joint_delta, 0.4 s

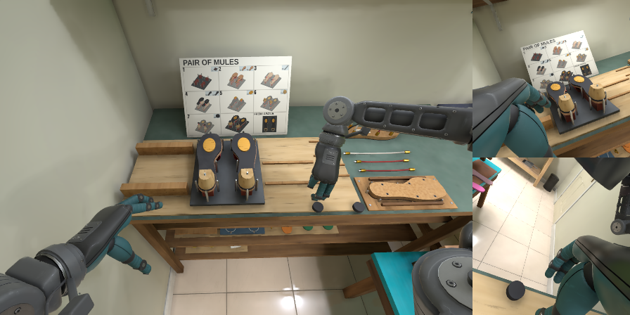R joints 58 107 -74 113 129 -86 -121, 274 -465 980, 7 5 -100, -49 87 1, 45, tips 15 17 125, 24 77 125, 7 77 125, -10 40 66. L joints 36 7 -28 120 50 -93 19, 437 -51 1107, -14 -39 -91, -70 69 -18, 96, tips 15 12 123, 21 -106 124, 4 -106 125, -13 -107 122. Torso joints 363. Head -46 50. Camera 213 -56 1523, 44 -46 -77, -72 -69 0

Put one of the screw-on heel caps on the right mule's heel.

R467618415497514547424499t500500500i500499500m500499501r500500500 L502500500500500499501500 T499 E501500
